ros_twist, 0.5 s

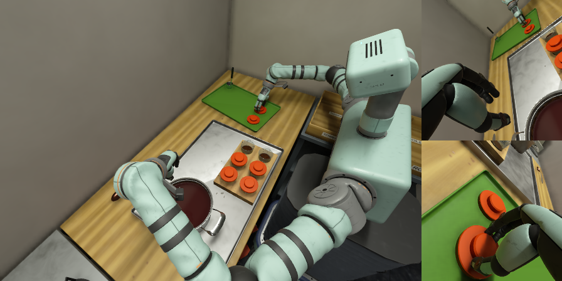R 495 -330 24, 0 0 -100, 20 98 0, 33, tips 13 15 104, 18 61 105, 4 60 105. L 521 357 264, 10 -14 -98, -37 91 -17, 27, tips 12 -19 105, 17 -58 105, 4 -59 105. Base. Camera 246 563 772, 36 -54 -76, -84 -54 -2

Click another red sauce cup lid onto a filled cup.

right_twist: {linear: {x: 0.001, y: 0.006, z: 0.054}, angular: {x: 0.00, y: 0.00, z: -0.02}}
right_gripper: {position: 0.018}
right_thumb: {thumb_x: -0.001, thumb_y: 0.001, thumb_z: 0.000}
right_index: {index_x: -0.001, index_y: -0.002, index_z: -0.001}
right_middle: {middle_x: 0.000, middle_y: -0.002, middle_z: 0.000}
left_twist: {linear: {x: 0.000, y: 0.000, z: 0.000}, angular: {x: 0.00, y: 0.00, z: 0.00}}
left_gripper: {position: 0.026}
left_thumb: {thumb_x: 0.000, thumb_y: 0.000, thumb_z: 0.000}
left_index: {index_x: 0.000, index_y: 0.000, index_z: 0.000}
left_middle: {middle_x: 0.000, middle_y: 0.000, middle_z: 0.000}
cmd_vel: {linear: {x: 0.000, y: 0.000}, angular: {z: 0.000}}
